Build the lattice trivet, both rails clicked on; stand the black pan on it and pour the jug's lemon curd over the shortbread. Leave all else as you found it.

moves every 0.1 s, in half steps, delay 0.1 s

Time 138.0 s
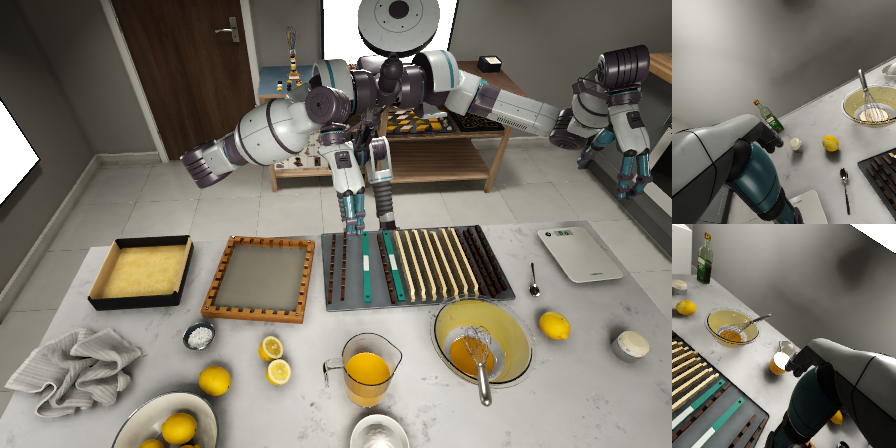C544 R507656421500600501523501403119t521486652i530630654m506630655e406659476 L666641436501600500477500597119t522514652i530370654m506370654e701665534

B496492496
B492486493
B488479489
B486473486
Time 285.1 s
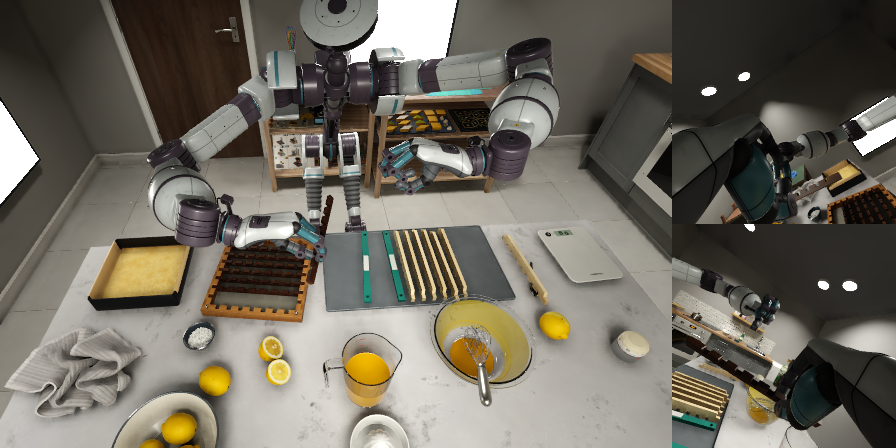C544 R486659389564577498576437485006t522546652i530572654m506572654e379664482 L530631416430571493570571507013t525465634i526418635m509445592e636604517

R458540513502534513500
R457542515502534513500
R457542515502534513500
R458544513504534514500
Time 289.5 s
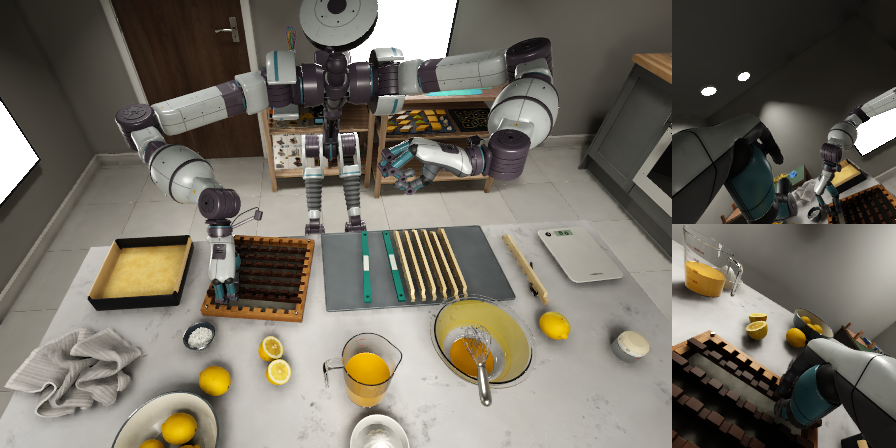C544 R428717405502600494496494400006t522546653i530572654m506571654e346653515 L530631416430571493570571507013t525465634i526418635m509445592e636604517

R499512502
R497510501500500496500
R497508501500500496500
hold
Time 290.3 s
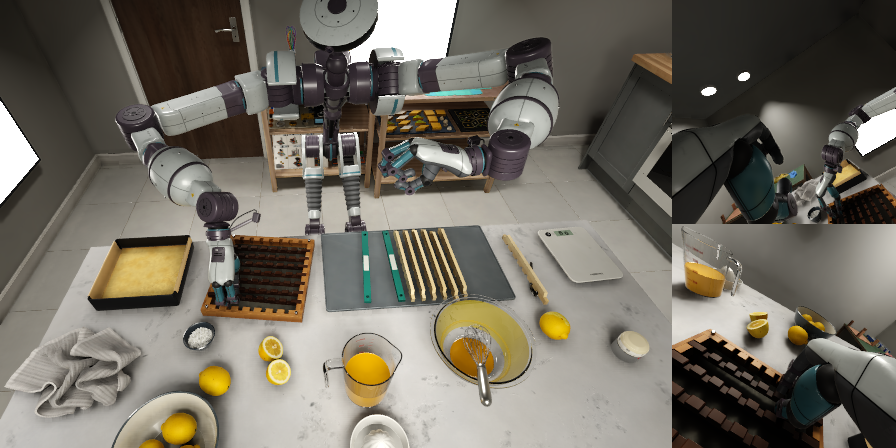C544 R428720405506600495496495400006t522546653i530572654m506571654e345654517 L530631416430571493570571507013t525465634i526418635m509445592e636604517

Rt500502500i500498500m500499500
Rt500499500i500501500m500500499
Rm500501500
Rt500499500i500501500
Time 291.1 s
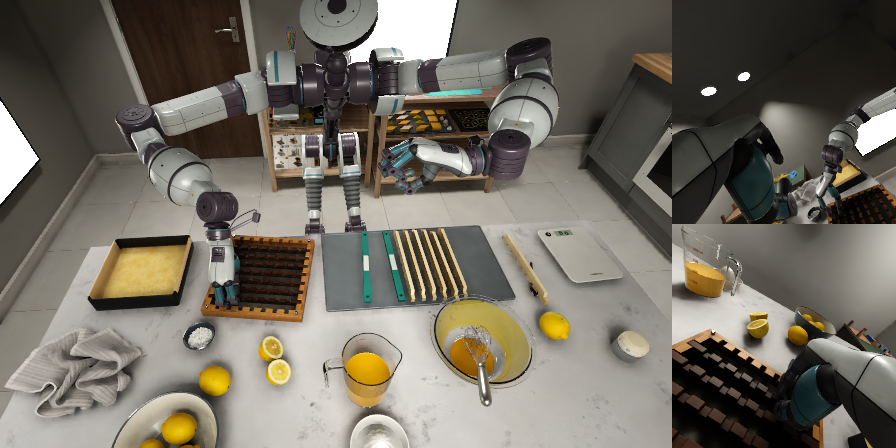C544 R428720405506600495496495400011t522544653i530575654m506574654e345654517 L530631416430571493570571507013t525465634i526418635m509445592e636604517

Rt500498500i500499500
Ri500498500
R500498500
R500496500t501498500
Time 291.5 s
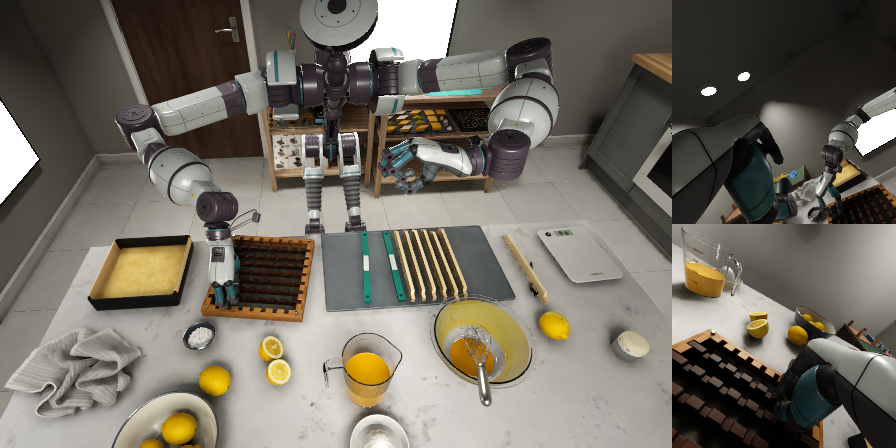C544 R428720405506600495496495400011t522543653i530574654m506574654e345654517 L530631416430571493570571507013t525465634i526418635m509445592e636604517

R500490500
R500484500
R502472501t500498501
R500462500i500501500
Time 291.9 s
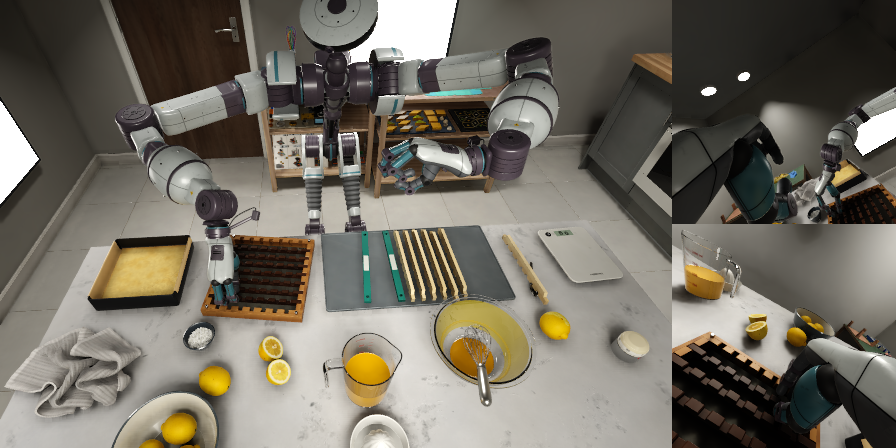C544 R428717405506600495496495400013t522541653i530574654m506575654e345653517 L530631416430571493570571507013t525465634i526418635m509445592e636604517

R500448500t499499500
R500440500m500501501
R500436500i500501501e500476500
R500440500i500501500
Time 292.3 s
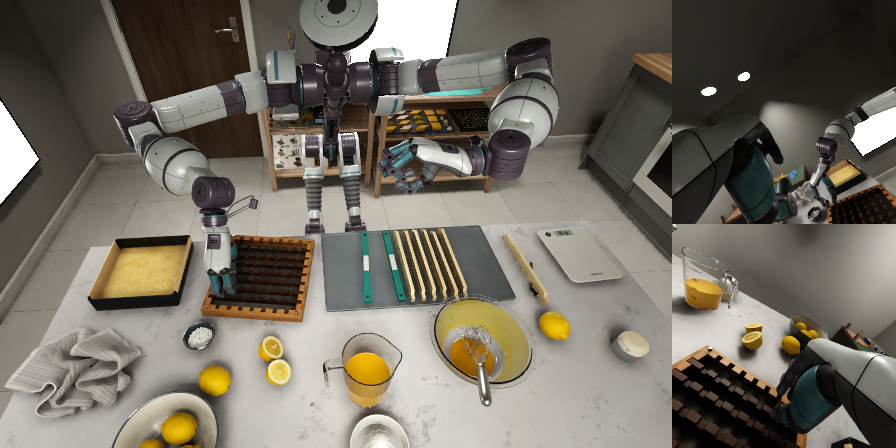C544 R428706405506600494496495400015t522540653i530574654m506575654e345651517 L530631416430571493570571507013t525465634i526418635m509445592e636604517

R500456500
R500474500
hold
R500496500
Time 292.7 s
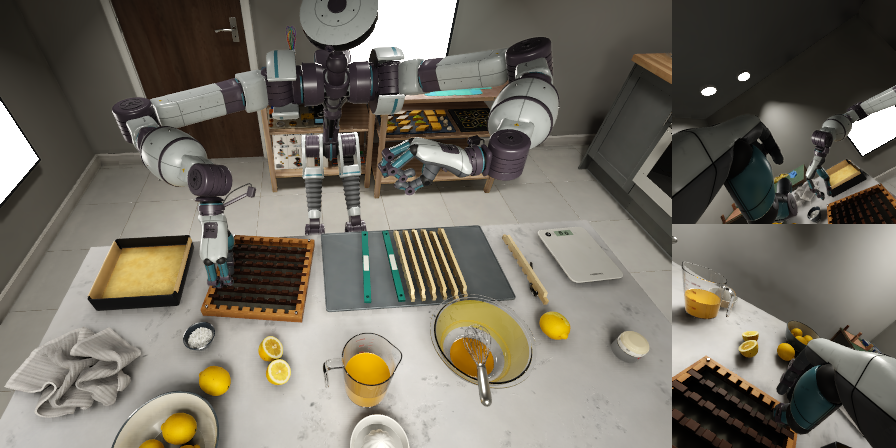C544 R428698405506600495496495400015t521540653i530575654m506576655e345647517 L530631416430571493570571507013t525465634i526418635m509445592e636604517

hold
hold
hold
Le508522498
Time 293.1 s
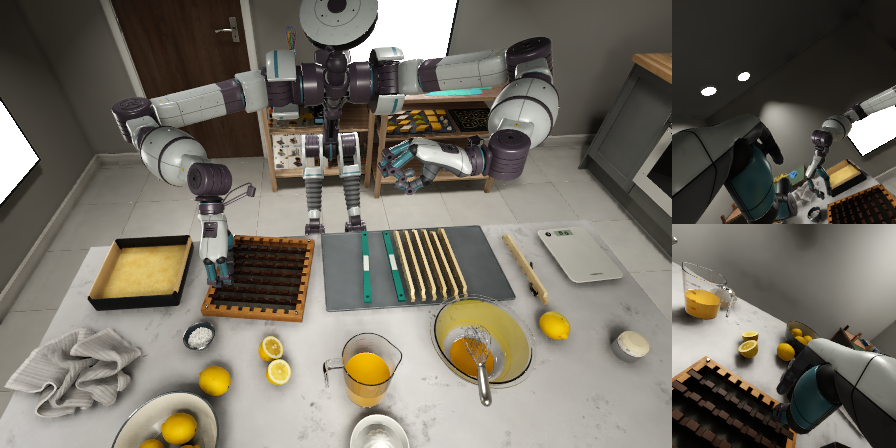C544 R428697405506600495496495400015t521540653i530575654m506576655e345647517 L530631416430571493570571507013t525465634i526418635m509445592e636604517

Le514536496
Le516546495
Le515544494
Le515548494
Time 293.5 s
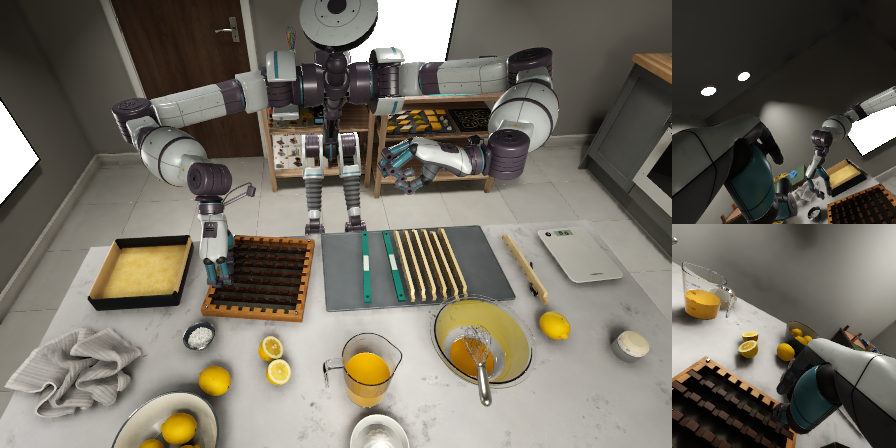C544 R428697405506600495496495400015t521540653i530575654m506576655e344648517 L530631416430571493570571507013t525465634i526418635m509445592e638610517

Le511546492
Le508540493
hold
hold
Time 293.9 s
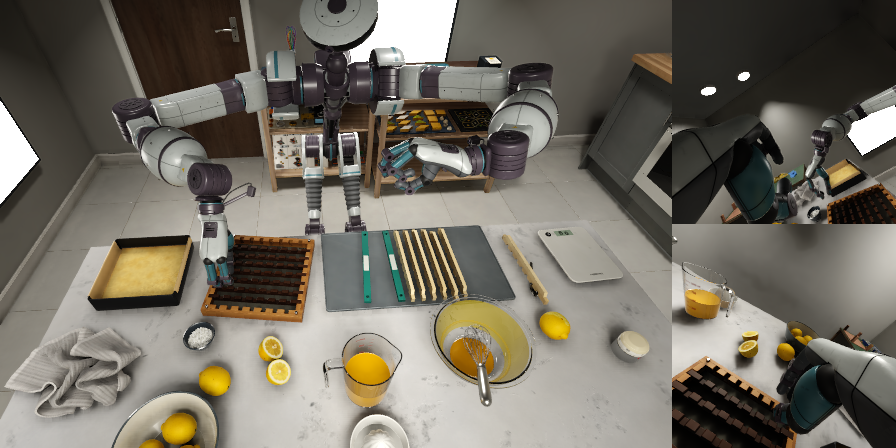C544 R428697405506600495496495400015t521540653i530575654m506576655e345648517 L530631416430571493570571507013t525465634i526418635m509445592e640619515

hold
hold
Lt500501501i500498503m500500502
Lt500510510i499487513m499498516
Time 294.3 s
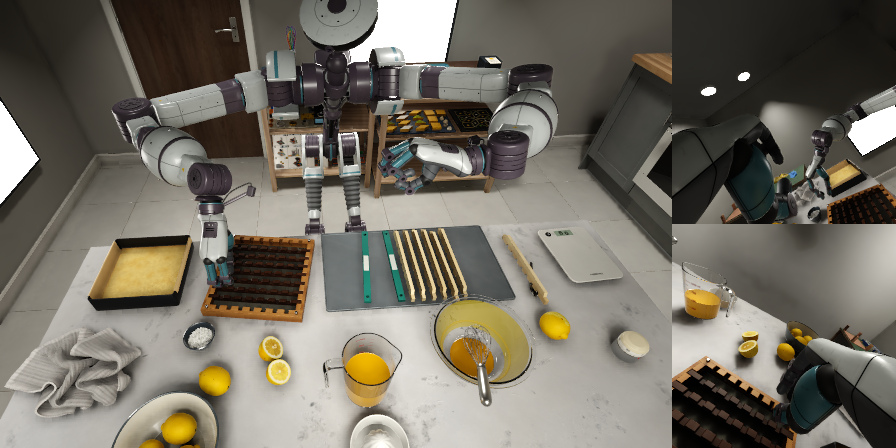C544 R428697405506600495496495400015t521540653i530575654m506576655e345647517 L530631416430571493570571507013t525465634i526418635m509445592e640620515

Lt501522518i501470519m498481543
Lt501539516i502460513m497444555
Lt497536508i505469504m498431541
Lt497524500i504485498m499447516
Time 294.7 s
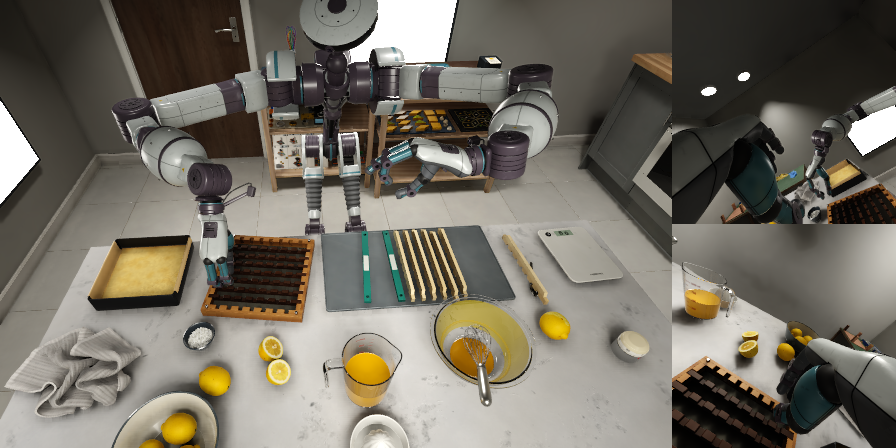C544 R428697405506600495496495400015t521540653i530575654m506576655e345648517 L530631416430571493570571507083t525497653i526378655m506409648e640620515

Lt497509498m500478501
Lt499504499m500492499
hold
hold
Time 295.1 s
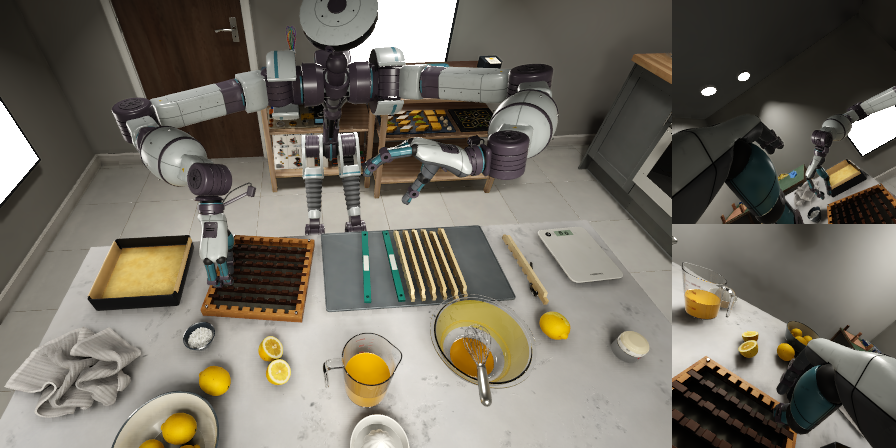C544 R428697405506600495496495400015t521540653i530575654m506576655e345647517 L530631416430571493570571507119t522514652i529374655m505372654e640620515

hold
R497500501 Lt500499500i500498499m500501500
R491500504 L504504500t500496501i500502500m500504500
R481500510 L512512502499500497500t500493501i500504499m500508500
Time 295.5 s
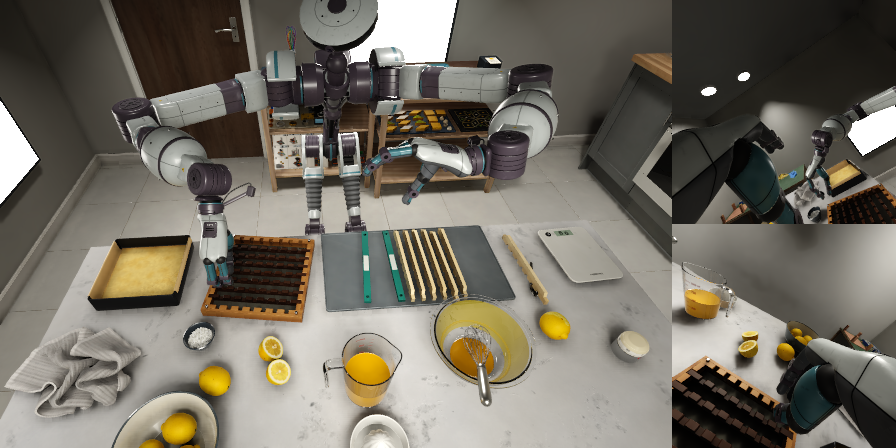C544 R428697405506600495496495400015t521540653i530575654m506576655e344648517 L530631416430571493570571507119t522513652i529376655m505371654e640620515

R462500518501500503500 L520524505500500496500t500491501i500505499m500510500
R443500528 L528532507499500493500t499490500i501506498m500511500
R426500539503500502500 L541540509500500491500t499490500i500507499m500511500
R413500545505500503500 L550542510501500489500t500490500i500508500m500510500
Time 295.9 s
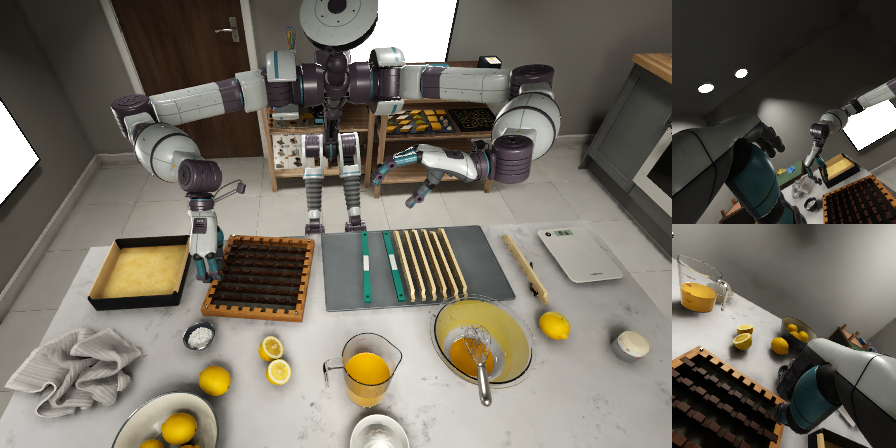C544 R419698409505600495496495400015t521540653i530575654m506576655e341648524 L535637417432573493573568507097t522502653i530384654m506384654e642621517

R405498547 L559548510502500488500t500489500i500509500m500510500
R404494549503500504500 L565550511501500487500t500489500i500510500m500510500
R404482549504500505500 L569550511501500487500t500489500i500511500m500511500
R410468546504500505500 L570550514502500485500t500489500i500511500m500511500
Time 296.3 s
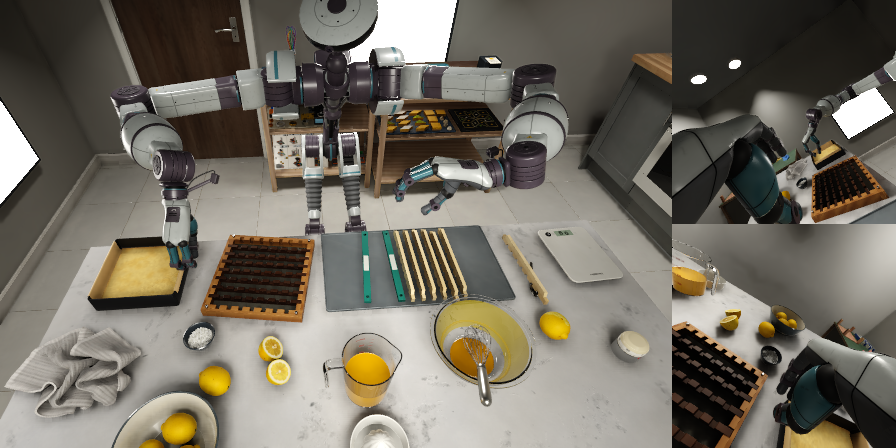C544 R398697420502600497496497400015t521540653i530575654m506576655e333648541 L548647419439579493578562508072t521488653i530396654m506397654e647623522

R420454540505502503500 L571552512502500485500t500490500i500511500m500511500
R434450532 L569550511500500484500t500491500i500511500m500511500
R453460522503500502500 L571552512502500485500t500491500i500511500m500511500
R473474512 L571550512502500485500t500491500i500511500m500511500e514500524
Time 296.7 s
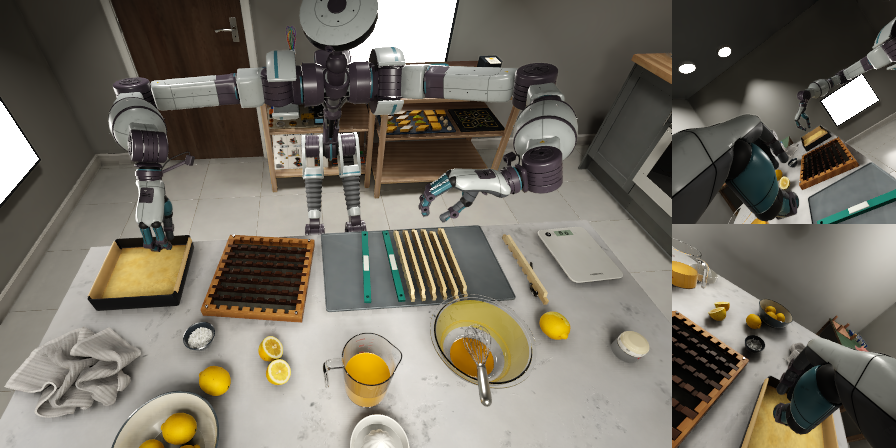C544 R382687428501600499496499400015t521540653i530575654m506576655e329647555 L564659422448585493585553508045t521476653i530411654m506411654e651625528

R490488506 L571552512502500485500t500491500i500510500m500511500e512496523
R497496501 L569550511502500485500t500490500i500505500m500505500e512500520
L569552511503500483500t500490500i500505500m500504500
L571552512503500483500t500498499i500503499
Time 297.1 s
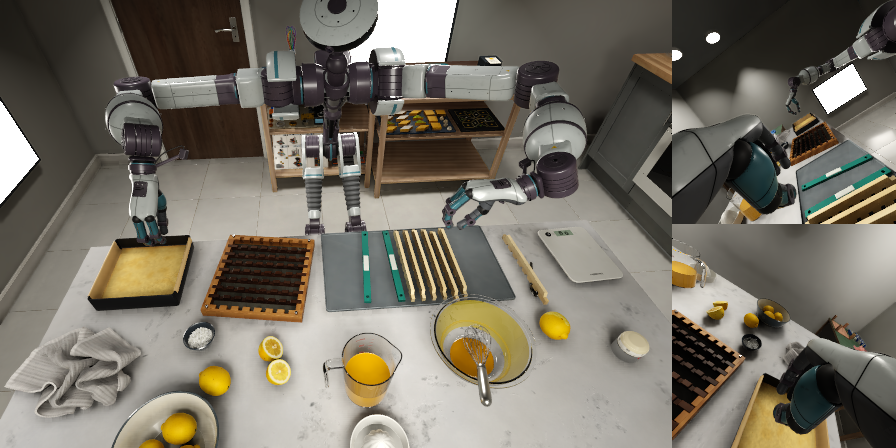C544 R380685429500600500496500400015t521540653i530575654m506576655e329646557 L579670425457590494590544509023t521465653i530421655m506422654e654625533

L569550511500500484500t501489496i500511497m500506498
L569550511500500484500t500499500i500501500m500501500
L570552514502500485500t500497500i501500500m500501500
L570552514502500485500t501491498i500504499m500503499
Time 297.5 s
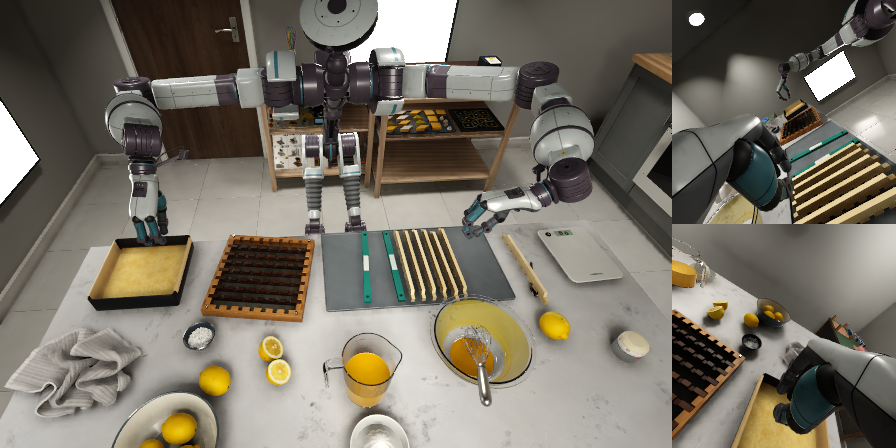C544 R380685429500600500496500400015t521540653i530575654m506576655e329646557 L595681427467594494594533509011t522458652i530427653m506426654e657628537

L571552512502500485500t500502501i500498501m500499500e507502513
L569552511502500485500t500501500i500499500m500499500
L569552511502500485500t499506502i500496501m500497501
L568554513502500485500i500498501
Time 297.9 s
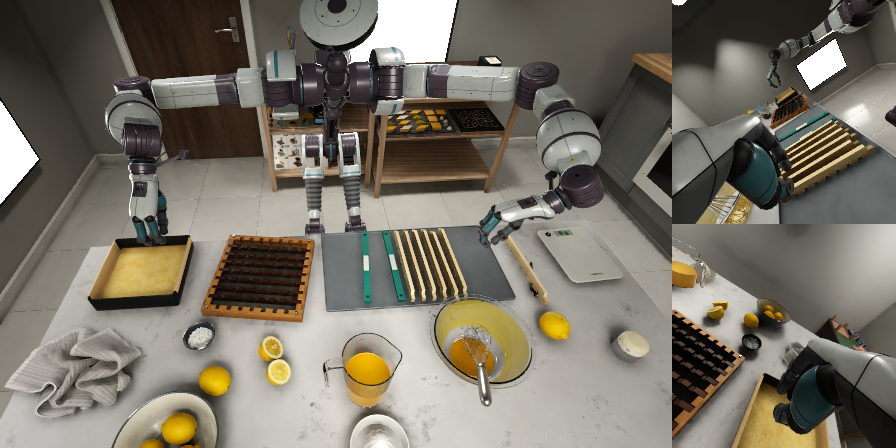C544 R380685429500600500496500400015t521540653i530575654m506576655e329646557 L611692430477597495597523510011t522457652i530426654m506426654e659629540

L569548511500498484500
L569546511500500484500
L568542513502500485500
L565538511502500485500e502500505
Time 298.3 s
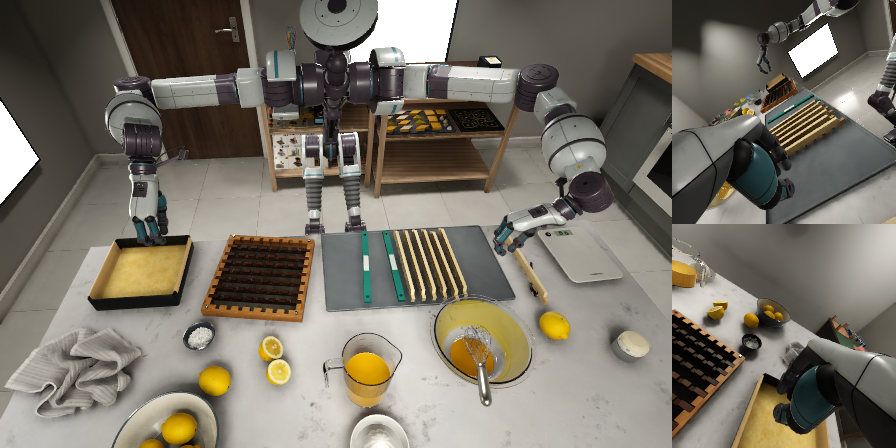C544 R380685429500600500496500400015t521540653i530575654m506576655e329646557 L624702432487599495599514510015t521460653i530424655m506425654e660632542

L559534510501500487500e502498505
L552528509500500488500e502498505
L543524508501500489500e501500503
L536522506500500491500
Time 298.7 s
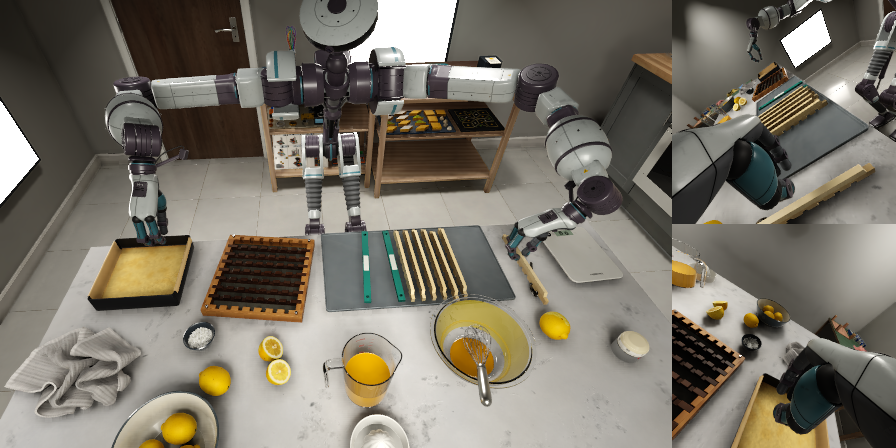C544 R380685429500600500496500400015t521540653i530575654m506576655e329646557 L639710435497600496599504510015t521460653i530424655m506424654e661632543

L523516504501500494500
L515512502
L506506501
hold
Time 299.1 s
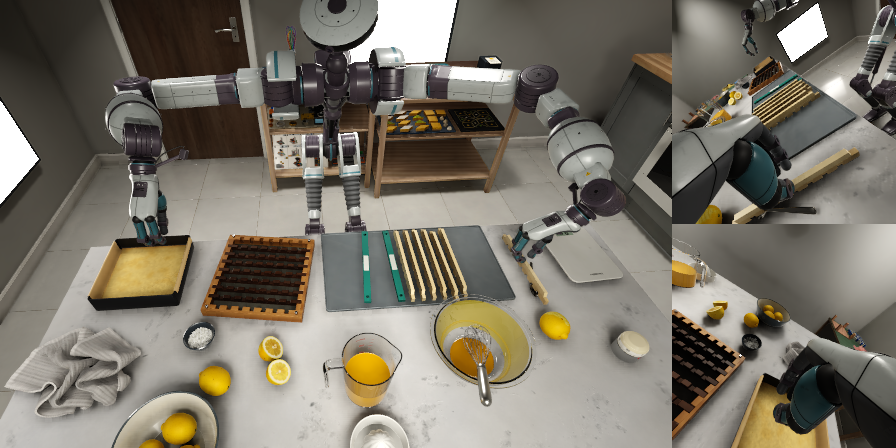C544 R380685429500600500496500400015t521540653i530575654m506576655e329646557 L644713436500600496599500510015t521460653i530424655m506424654e661633543

L500500500
hold
hold
L502500497498500499500
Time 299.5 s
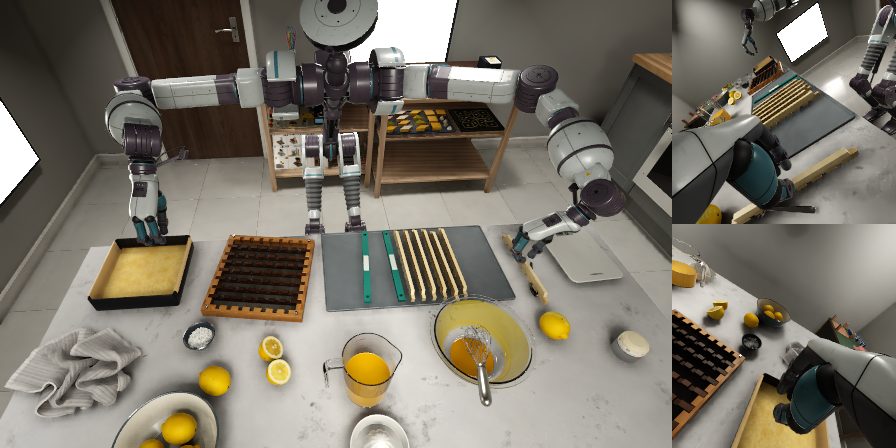C544 R380685429500600500496500400015t521540653i530575654m506576655e329646557 L644713436500600497599500510015t521460653i530424655m506424654e661633543

L504500493
L507500492499500497500
L507502492
L503506495498500499500
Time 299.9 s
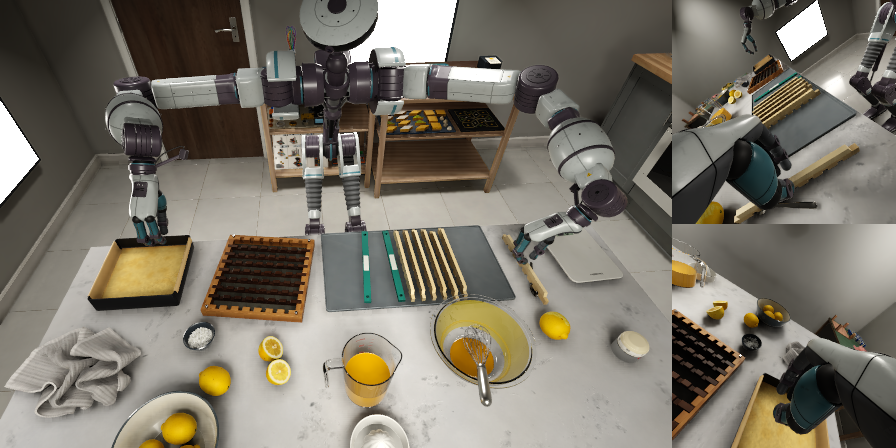C544 R380685429500600500496500400015t521540653i530575654m506576655e329646557 L645713434502600496599499510015t521460653i530424655m506424654e661633542

L501514498
L500518500
L500520500
L500518500
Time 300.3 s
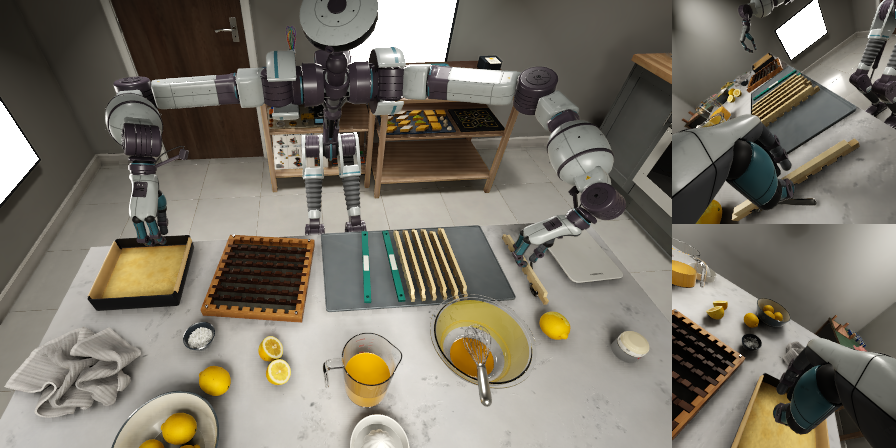C544 R380685429500600500496500400015t521540653i530575654m506576655e329646557 L645716434502600495599499510015t521460653i530424655m506424654e660634542

L500514500
L500508500
hold
hold
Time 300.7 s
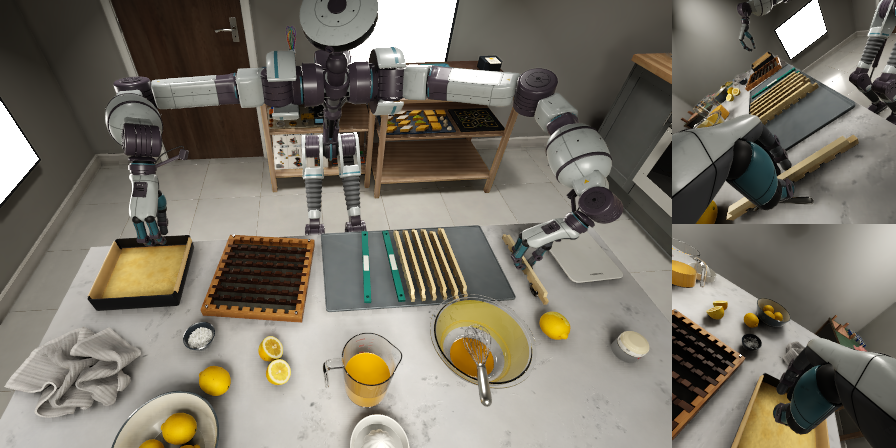C544 R380685429500600500496500400015t521540653i530575654m506576655e329646557 L645719434502600495599499510015t521460653i530424655m506424654e660636541

hold
Lt500497500i500504500m500503500
Lt500495500i500506500m500504500
Lm500505500
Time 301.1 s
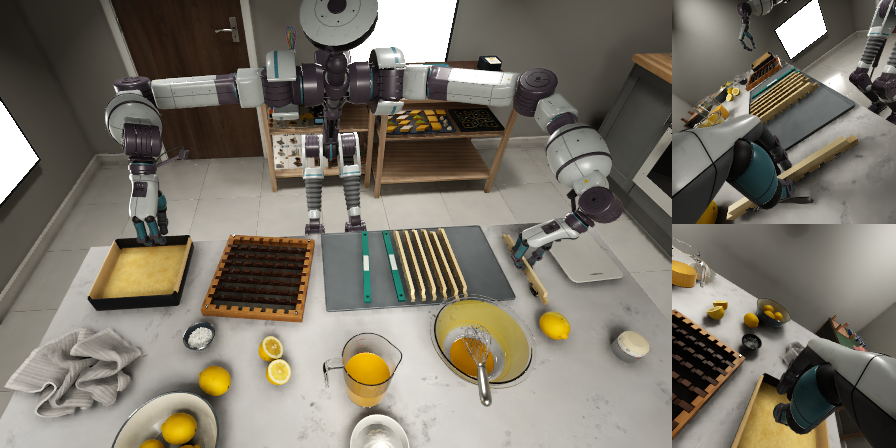C544 R380685429500600500496500400015t521540653i530575654m506576655e329646557 L645719434502600495599499510012t521458653i530426655m506426654e660636541

Lt500498500i500502499m500501500
Lt501491497i500507497m500502499
Lt502483494i500511496m500504498
Lt502483494m500505498
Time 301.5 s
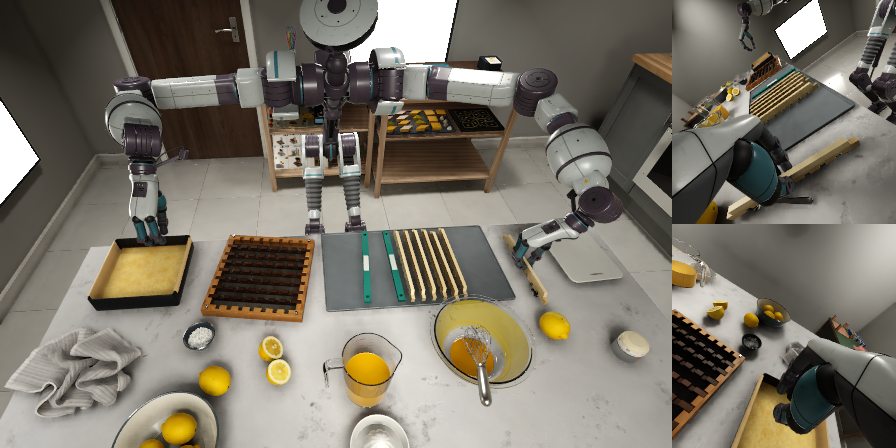C544 R380685429500600500496500400015t521540653i530575654m506576655e329646557 L645719434502600495599499510006t522455653i530430654m506428654e660636541

L500496500t502483494i499512496m501506497
L500492500t502484495
L500484500
L496472500t502485495i499511496m500505498
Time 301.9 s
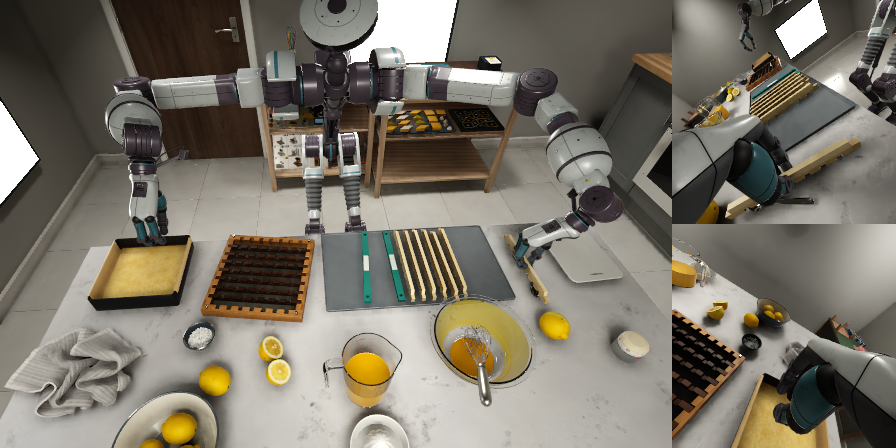C544 R380685429500600500496500400015t521540653i530575654m506576655e329646557 L645718434502600495599499510005t522454653i530430654m506429654e660635541

L490454501
L477448503t502486495i500510496
L460458505e501476510
L437476506500502500500
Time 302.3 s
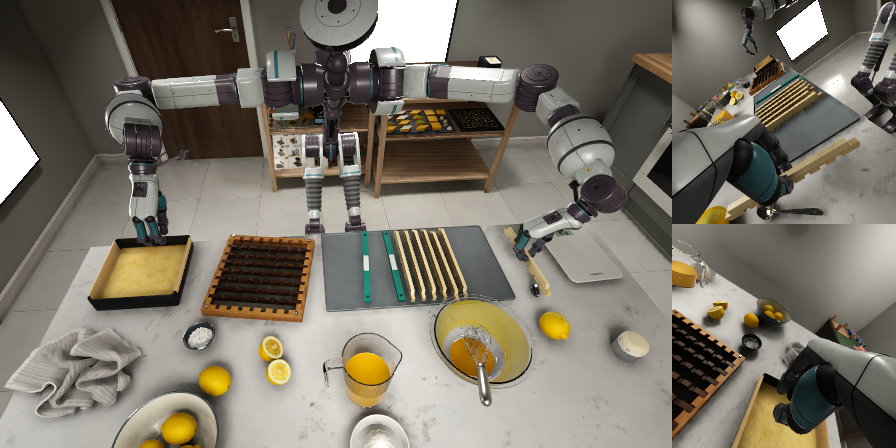C544 R380685429500600500496500400015t521540653i530575654m506576655e329646557 L642709434502600495599499510005t521455653i530430654m506429654e661633543

L416490506
L404498508502504501500
L396500510
L394500509499504502500e495488493
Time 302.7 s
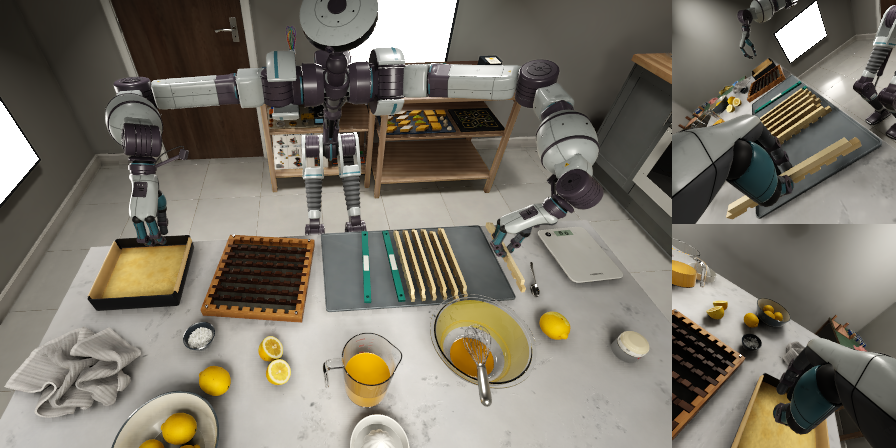C544 R380685429500600500496500400015t521540653i530575654m506576655e329646557 L624707436502600495600498508005t521455653i530430654m506429654e661630544

L392498508499504502500e492486486
L393498507e488486480
L393500507501502503500e486486476
L394500505501504503500
